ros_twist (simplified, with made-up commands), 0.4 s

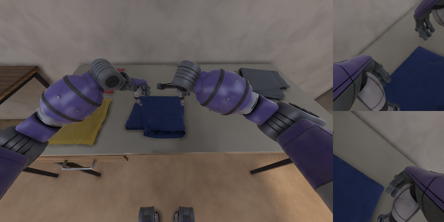R 554 -78 880, 0 -12 -99, 99 -14 2, 48, tips 15 15 124, 21 79 125, 4 78 125, -13 79 122. L 553 109 881, -2 -10 -100, -93 37 -2, 49, tips 15 -15 125, 21 -79 125, 4 -79 125, -13 -79 122. Base. Head 0 52. Camera 175 0 1263, 62 0 -78, 0 -100 0

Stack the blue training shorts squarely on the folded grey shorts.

right_twist: {linear: {x: 0.117, y: 0.007, z: -0.040}, angular: {x: -0.06, y: 0.20, z: -0.41}}
right_gripper: {position: 0.048}
right_thumb: {thumb_x: 0.000, thumb_y: 0.000, thumb_z: 0.000}
right_index: {index_x: 0.000, index_y: 0.000, index_z: 0.000}
right_middle: {middle_x: 0.000, middle_y: 0.000, middle_z: 0.000}
right_ring: {ring_x: 0.000, ring_y: 0.000, ring_z: 0.000}
left_twist: {linear: {x: 0.118, y: 0.022, z: -0.038}, angular: {x: 0.01, y: 0.20, z: -0.03}}
left_gripper: {position: 0.049}
left_thumb: {thumb_x: 0.000, thumb_y: 0.000, thumb_z: 0.000}
left_index: {index_x: 0.000, index_y: 0.000, index_z: 0.000}
left_middle: {middle_x: 0.000, middle_y: 0.000, middle_z: 0.000}
left_ring: {ring_x: 0.000, ring_y: 0.000, ring_z: 0.000}
cmd_vel: {linear: {x: 0.000, y: 0.000}, angular: {z: 0.000}}
head: {pan: 0.00, tilt: 0.00}
